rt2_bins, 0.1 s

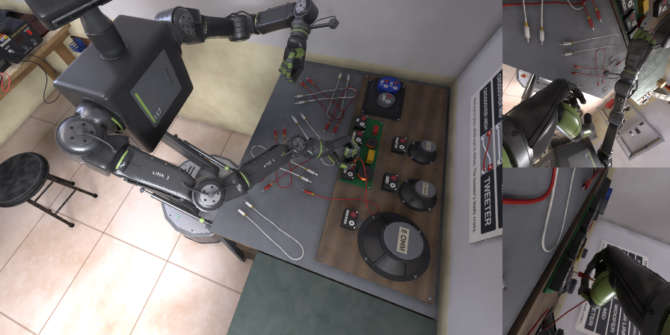R 683 99 72, 90 -23 -38, 26 97 2, 0, tips 19 36 106, 19 55 108, 6 45 63, -10 43 56, -22 41 51. L 396 258 222, -10 -99 9, -12 10 99, 11, tips 17 -28 106, 17 -65 108, 6 -44 74, -10 -40 66, -21 -39 59. Base. Camera 567 -364 807, -24 40 -88, 93 36 -9

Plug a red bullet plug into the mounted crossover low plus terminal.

0 128 128 128 128 128 128 255 127 127 129 128 128 128 128 128 128 128 128 128 128 128 128 128 128 128 128 128 128 225 128 128 128 128 128 128 128 128 128 128 128 128 128 128 128 128 128 128
